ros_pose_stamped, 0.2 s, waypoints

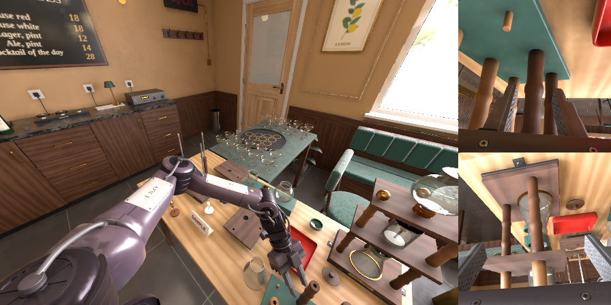R 549 -438 212, 24 67 -70, -94 34 1, 110. L 389 -55 88, -36 -61 -71, 87 -50 -1, 40. Base. Head 30 33. Camera 133 42 697, 72 43 -55, 51 -86 0
right_pose: {position: {x: 0.5493, y: -0.4384, z: 0.2115}, orientation: {x: -0.530, y: 0.755, z: 0.224, w: 0.314}}
right_gripper: {position: 0.1100}
left_pose: {position: {x: 0.3890, y: -0.0550, z: 0.0876}, orientation: {x: 0.800, y: 0.463, z: -0.332, w: 0.188}}
left_gripper: {position: 0.0396}
base: {forward: 0.0000, left: 0.0000, turn_left: 0.000}
head: {pan: 0.530, tilt: 0.574}

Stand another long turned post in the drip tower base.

right_pose: {position: {x: 0.5493, y: -0.4384, z: 0.2114}, orientation: {x: -0.530, y: 0.755, z: 0.224, w: 0.314}}
left_pose: {position: {x: 0.3887, y: -0.0547, z: 0.0882}, orientation: {x: 0.800, y: 0.463, z: -0.332, w: 0.188}}
base: {forward: -0.0001, left: 0.0000, turn_left: 0.000}
head: {pan: 0.530, tilt: 0.575}
